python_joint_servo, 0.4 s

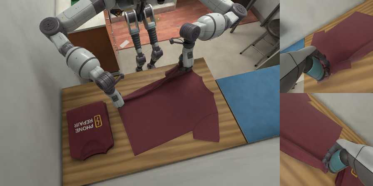R joints 102 77 -84 105 -104 67 -150, 642 -472 875, -36 0 -93, 93 1 -36, 0, tips 21 58 149, 32 66 153, 6 66 153. L joints 97 33 -70 120 58 -102 77, 608 6 962, -29 1 -96, -96 0 29, 0, tips 24 -54 151, 36 -69 154, 6 -65 152. Torso joints 431. Base. Camera 1040 -431 1801, -39 11 -92, 38 92 -5
right.servo_j([1.772, 1.342, -1.473, 1.830, -1.818, 1.167, -2.618])
right.gripper.move(0.000)
right.move_thumb(0.021, 0.058, 0.149)
right.move_index(0.032, 0.066, 0.153)
right.move_middle(0.006, 0.066, 0.153)
left.servo_j([1.696, 0.578, -1.222, 2.095, 1.019, -1.783, 1.344])
left.gripper.move(0.000)
left.move_thumb(0.024, -0.054, 0.151)
left.move_index(0.036, -0.069, 0.154)
left.move_middle(0.006, -0.065, 0.152)
torso.move(0.431)
base.move(0.000, 0.000, 0.000)

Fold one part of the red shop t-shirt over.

right.servo_j([1.772, 1.342, -1.473, 1.830, -1.817, 1.166, -2.618])
right.move_thumb(0.026, 0.083, 0.137)
right.move_index(0.028, 0.047, 0.144)
right.move_middle(0.007, 0.057, 0.148)
left.servo_j([1.716, 0.551, -1.194, 1.961, 1.079, -1.772, 1.249])
left.move_thumb(0.026, -0.081, 0.137)
left.move_index(0.029, -0.049, 0.145)
left.move_middle(0.007, -0.059, 0.149)
